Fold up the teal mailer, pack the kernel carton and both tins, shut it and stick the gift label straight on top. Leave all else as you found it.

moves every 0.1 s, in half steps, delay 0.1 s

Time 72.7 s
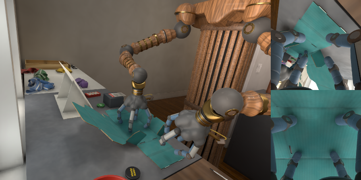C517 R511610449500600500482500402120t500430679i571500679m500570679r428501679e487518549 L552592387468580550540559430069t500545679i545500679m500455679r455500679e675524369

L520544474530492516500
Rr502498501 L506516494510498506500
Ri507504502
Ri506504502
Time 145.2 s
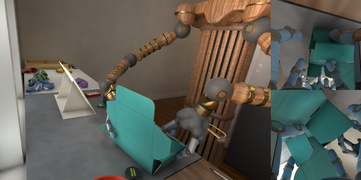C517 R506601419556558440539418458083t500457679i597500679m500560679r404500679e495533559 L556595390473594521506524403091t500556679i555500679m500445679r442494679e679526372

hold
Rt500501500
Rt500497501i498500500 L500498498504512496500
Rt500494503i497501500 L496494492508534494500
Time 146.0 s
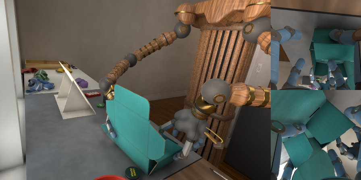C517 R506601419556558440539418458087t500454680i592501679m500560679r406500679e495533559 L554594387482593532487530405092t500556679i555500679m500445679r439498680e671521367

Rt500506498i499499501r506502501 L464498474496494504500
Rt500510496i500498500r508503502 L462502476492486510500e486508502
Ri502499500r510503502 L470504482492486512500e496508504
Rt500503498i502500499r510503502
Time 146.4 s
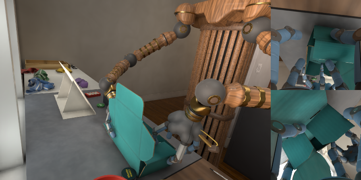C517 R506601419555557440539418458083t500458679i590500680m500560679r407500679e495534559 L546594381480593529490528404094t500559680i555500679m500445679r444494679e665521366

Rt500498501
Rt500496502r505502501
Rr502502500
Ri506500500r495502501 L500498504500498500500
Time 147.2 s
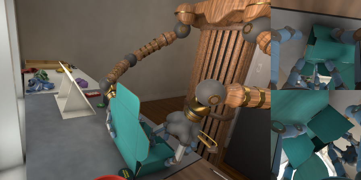C517 R506601419556557440539418458083t500458679i595500680m500560679r405501680e495534559 L544594379476593526493525404095t500560680i555500679m500445679r444493679e665521366

Ri506500500r496498501
Ri506500500r494498500
Ri506500500r491498498
Ri506500499r488500496
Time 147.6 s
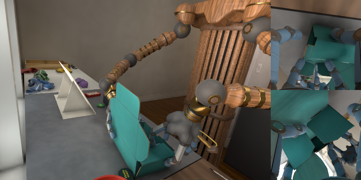C517 R506601419556557440539418458083t500458679i601500680m500560679r399500681e495534559 L544594379476593526493525404095t500560680i555500679m500445679r444493679e665521366

Ri506500499r489501496
Rr493503497
Ri503500499r501504499
Rr507504502
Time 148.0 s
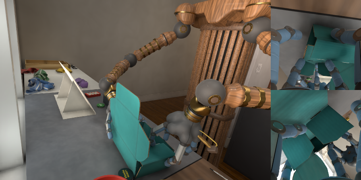C517 R506601419556557440539418458083t500458679i608500680m500560679r388500677e495534559 L544594379476593526493525404095t500559680i555500679m500445679r444493679e665521366

Rr509502503
Rr506501502
hold
hold
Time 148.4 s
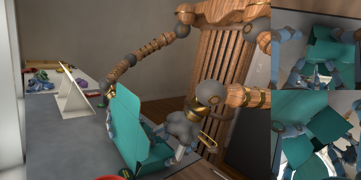C517 R506601419556557440539418458083t500458679i610500679m500560679r395503679e495533559 L544594379476593527493526404095t500559680i555500679m500445679r444493679e666521366

hold
R500500508500510500500
R502500510500522500500
R506498506500526500500r502501501 L500498504
R508496500498526500500r503501501e502504530
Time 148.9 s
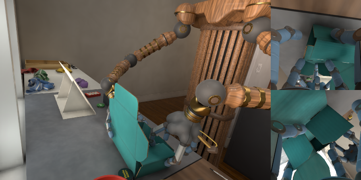C517 R506601420553557437537418456083t500458679i610500679m500560679r396504679e496535563 L544594379476593527493526404095t500559680i555500679m500445679r444493679e666521366

R508498500498526500500t500501499r505502501e500500528
R508498500500524500500t500501498e500498524
R506498502500514500500t500502498
Rt500503498
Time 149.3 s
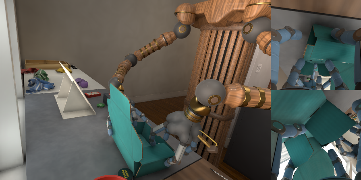C517 R507601419538557427526418449083t500458678i610500679m500560679r400505680e496535570 L544594379476593527492525404095t500560680i555500679m500445679r444493679e665521366

Rt500503499
Rt500503501
Rt500498502i499500499r502497499
Rt500499502i498500500r503495499
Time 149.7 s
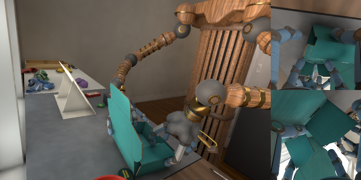C517 R507601419537557427525418449081t500460678i610500679m500560679r400506680e496535571 L544594379476593527492525404095t500560680i555500679m500445679r444493679e665521366

Rt500498501i497500500r503495499
Ri495500501r505497500
Rr506499500
Rt500500499i495500501r506500500
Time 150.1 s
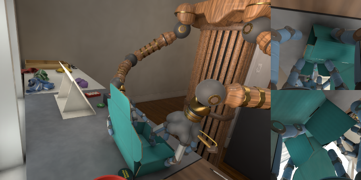C517 R507601419537557427525418449083t500457680i607500679m500560679r404501679e496535571 L544594380476593527492525404095t500560680i555500679m500445679r444493679e665521366

Rt500501498i495500500r505500500
Rt500502498r506500500
Ri496500500r506500500
Rt500500501i495500500r507500500
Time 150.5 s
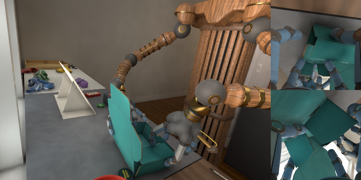C517 R507601419537557427525418449082t500458678i600500679m500560679r409500679e496535571 L544594380476593527492525404095t500560680i555500679m500445679r445492679e665521366

Ri495500500r507500500
Ri495500500
Ri494500500r504500501
Ri493501500r502500501
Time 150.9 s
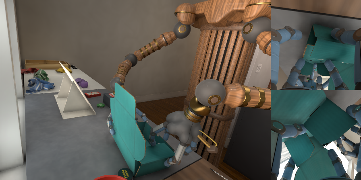C517 R507601419537557427525418449083t500458679i597500679m500560679r412500678e496535571 L544594380476593527492525404095t500560680i555500679m500445679r445492679e665521366

R502498504i492501500r500500501 L502500504
R508498506500496500500i491501501r500500502 L514500514500494500500
R514496510500490500500i489502501r500499501 L528498526500488500500
R520496514500486500500 L538498534500486500500
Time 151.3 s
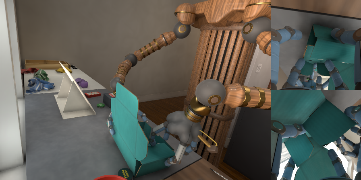C517 R507601419538557427526418449083t500458679i593500679m500560679r410500679e497535571 L545595380476593526494525403095t500560680i555500679m500445679r444493679e667522366

R522498518500484500500 L546500542500484500500
R524500518500482498500 L548500546500482500500
R526500516500482498500 L548500548500480500500
R524498516500482500500e496496486 L546500546500480498500
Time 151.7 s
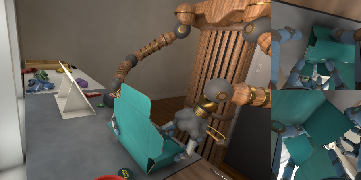C517 R512601423546557432533418453083t500457679i591501679m500560679r409500680e497536571 L554594388472593522505525403096t500560680i555500679m500444679r444494679e679526371

R524498514502484500500 L544500544502482498500
R520498512502486498500 L538500538502486500500
R518498510500488498500 L532500530502488502500
L524498512510494508500
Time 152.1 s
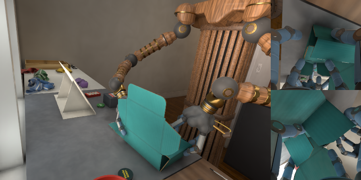C517 R517601426554557439538418457083t500457679i591501679m500560679r409500680e497535569 L564594397469593519518525405096t500560680i555500679m500444679r444494679e690530378

L520498492520498516500
L522500480528500524500
L526502476532500530500
L526504478532500530500
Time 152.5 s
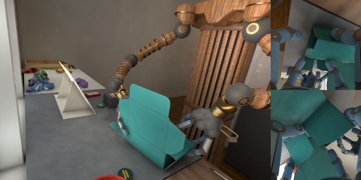C517 R519601426556557440539418459083t500457679i591501679m500560679r409500680e497535569 L568594396459586529517539409095t500560680i555500679m500445679r444494679e701532385

L522500478528498526500
L522480478518498514500
L520458476506500504500
R500500504 L510452466500502502500
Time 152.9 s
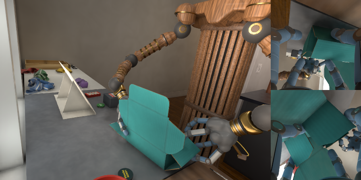C517 R519601426556557440539418459083t500457679i590503679m500560679r409500680e497535568 L573593391445570545508558419095t500560680i555500679m500445679r444494679e710536395

Ri501495500r503500499 L496460460496508504500
Ri504492500r502500499 L482480460492518506500
Ri506490499r502500499 L472500462490524510500e450490456
Ri505494499r504499499 L466510464488528514500e444494458
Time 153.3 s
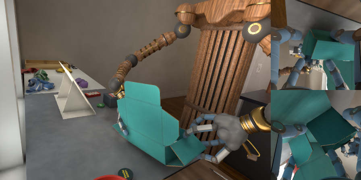C517 R519601426556557440539418458082t500458679i588501679m500560679r408500679e497536569 L573585384445570546503557418093t500558680i555500679m500445679r443495680e707533390

Rt500499500i501502500 L468510470486528514500
Ri498506500r505500500 L480504484490516508500
Rr503501501
Ri497503500r501502502
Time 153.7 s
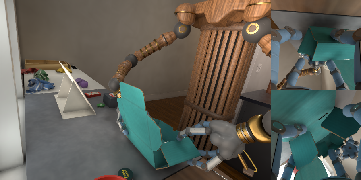C517 R519601426556557440539418458083t500458679i592497679m500560679r412499678e497536569 L566587376449569551480549415094t500558680i555500679m500445679r441495680e697531383

Rr502503503 L502496504500500500500
Rr502504502
Rr500503502
Rr497501500
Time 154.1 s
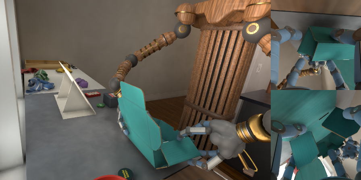C517 R519601426556557440539418458083t500458679i590499679m500560679r412501680e497535569 L566587376450570551480548415094t500558680i555500679m500445679r441495680e697531382

Rr496499499
Rt500500501i509501500r495497497
Ri516501496r494495496
Ri516500496r494495496 L500498504
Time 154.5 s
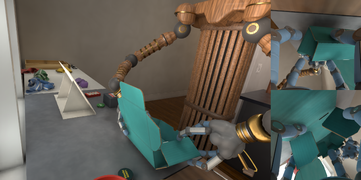C517 R519601426556557440539418458083t500458679i591500679m500560679r409501680e497536569 L566587376450570551480549415094t500558680i555500679m500445679r441495680e697531382

Rt500499500i516500495r499497497 L500498504500500502500
Ri516500494r504500500
Ri516500494r510505503
Rt500498499i516500493r506508504
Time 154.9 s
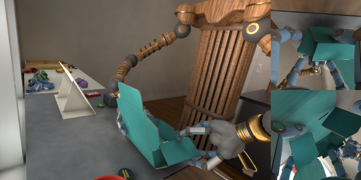C517 R519601426556557440539418458082t500458679i612500674m500560679r406496676e497536569 L566587377449569551480548415094t500559680i555500679m500445679r441495680e698532383

Ri512500494r506510504
Rt500498499i510500495r506508503
Ri508500497r504504503
hold
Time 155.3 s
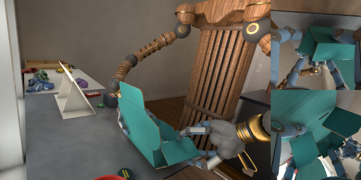C517 R519601426556557440539418458083t500457678i628500666m500560679r412505680e497536569 L566587377449569551480548415094t500559680i555500679m500445679r441495680e698532383

hold
hold
L502506512496498498500
L504514524490494494500
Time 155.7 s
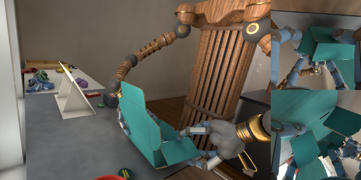C517 R519601426556557440539418458084t500457678i634500664m500560679r413506682e497535569 L566587377449569551480548415094t500559680i555500679m500445679r441495680e698532383

Rt500502502i505500497r494492497 L504518534486490490500
Rr494489497 L504520538484490488500
Rt500501501r494489496 L504520540482488488500
Rr494491496 L502520544480488486500
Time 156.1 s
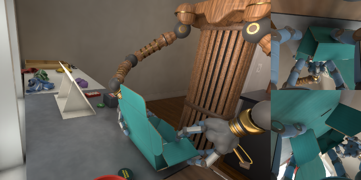C517 R519601426556557440539418458083t500458679i637500663m500560679r410499680e497536569 L567592382451577542488541410094t500559680i555500679m500445679r441495680e701531384

Ri501500499r496498496 L500514546480486484500
Rr501504500 L498506546482486484500
Rr504507502 L498500542486486486500
Rr504506503 L498500540490486486500
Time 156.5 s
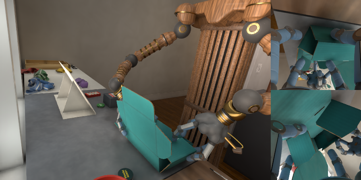C517 R519601426556557440539418458083t500457679i639500661m500560679r406494676e497535569 L567595391457586525501529404095t500559680i555500679m500445679r441494680e702530384

Rr503503501 L500500534494488490500
Rr504504501 L500500528496488492500
Rr506505501 L500500522500490494500
Rr507505501 L500500518502494496500
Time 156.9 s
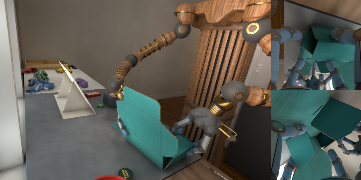C517 R519601426556557440539418458083t500457679i639500661m500560679r409499679e497535569 L567595397461591516513523403095t500559680i555500679m500445679r442494679e699532384

Rr507504501
L500500504500498498500
Rr503499500 L500500502
Rr500497500
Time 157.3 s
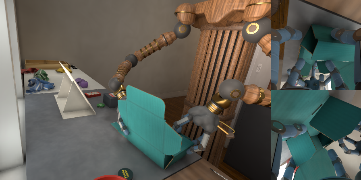C517 R519601426556557440539418458083t500457679i639500661m500560679r413503679e497535569 L567595399462591516516523404095t500560680i555500679m500445679r442493679e698533385

Ri492500506r501497499
Ri488500509r500498500
Ri485500510
Ri485500509
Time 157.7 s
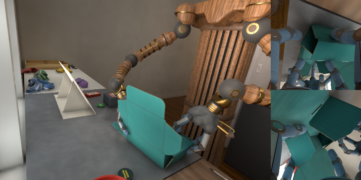C517 R519601426556557440539418458083t500457679i631500667m500560679r412500679e497535569 L567595399462591515516523404095t500560680i555500679m500445679r442493679e698533385

Ri484500508r502500500
Ri484500507r504500500
Ri485500506r505500500
R500498502i483500506r506500500
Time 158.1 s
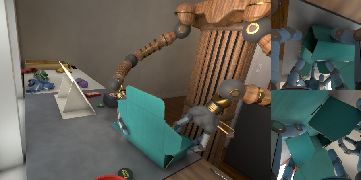C517 R519601426556557440539418458083t500458679i614500676m500560679r412500679e497535569 L567595399462591516516523404095t500560680i555500679m500445679r442493679e698533385

Ri483500506
Ri483500505r506499500
Ri483501505r505499500
Ri484501504r504498500
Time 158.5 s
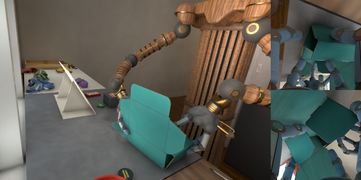C517 R519601427557557441539418459083t500457679i605500679m500560679r414500679e497535568 L567595399462591516516523404094t500559680i555500679m498446679r442494679e698533385

Ri485502504r502498501
hold
L502500504502502500500
L502498502508506494500
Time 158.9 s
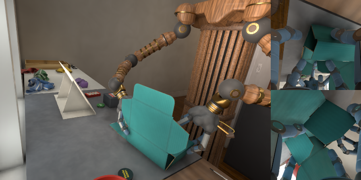C517 R519601427557557441539418459083t500457679i600500681m500560679r413500679e497535568 L567595399462591516517523404094t500559680i555500679m497446679r442494680e698533385

L502494500512508490500
L500494500514510488500
Rr500501500 L500492498514508490500
Rt500501499r500501499 L500494500508504494500
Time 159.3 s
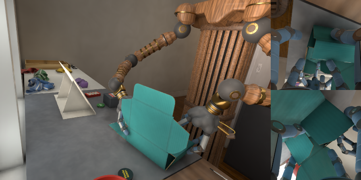C517 R519601426556557440539418459083t500457679i593501683m500560679r413499679e497535568 L568594399469592524514529405094t500559680i555500679m500445679r441496680e694531380

Ri496500500r499502499
hold
Rr502500500
Rt500499501r504499501
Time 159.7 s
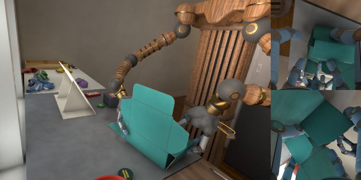C517 R519601426556557440539418458082t500458678i592501682m500560679r411501678e497535569 L568594399472592528513532406094t500559680i555500679m500445679r441496680e692530379

L500498502500502500500
hold
hold
hold
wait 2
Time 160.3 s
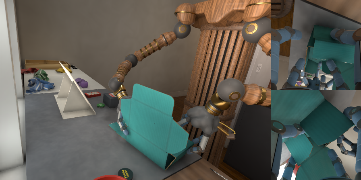C517 R519601426556557440539418458083t500458679i592501682m500560679r411500679e497535569 L568594399472592528513532406094t500559680i555500679m500445679r441496680e692529378

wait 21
R502496502506500506500
R502496500514500514500
R504496500516500514500
R502496500514500512500e468454474
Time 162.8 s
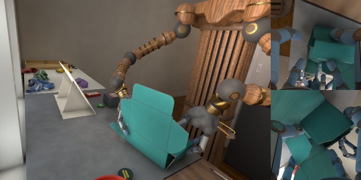C517 R519601426553563443543422454083t500457679i592501682m500560679r412500679e494531567 L568594399472592528513532406094t500559680i555500679m500445679r441496680e692529378

R502496502508500508500
Rr502500501
Rr503500501 L500498504
Ri496500500r504499501
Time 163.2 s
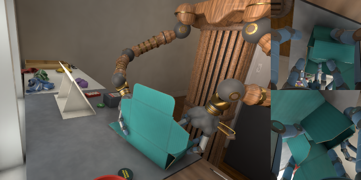C517 R519601426549569447547428449083t500457679i592501682m500560679r411500679e489525564 L568594399472592528513533406094t500559680i555500679m500445679r441496680e692530378

Rt500488500r506499500
Rr507499500
hold
Ri496500500r507500500
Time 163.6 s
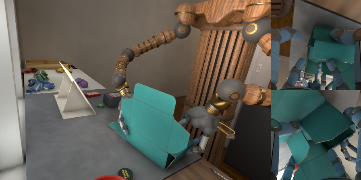C517 R519601426549569447547428449093t500447679i591501682m500560679r413500679e489525565 L568594399472592528513532406094t500558680i555500679m500445679r441496680e692530378

Rr506500500
Rt500498499r505500500
Rt500497499i496500500r504500500
hold
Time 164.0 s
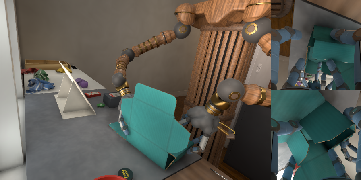C517 R519601426549569447547428449095t500446679i591501681m500560679r414500679e489525565 L568594399472592528513532406093t500558680i555500679m500445679r441496680e692530378

hold
hold
Rt500501502i505500500r514501501
Rt500502502i506500500r516501501
Rt500503503i506500500r516501501
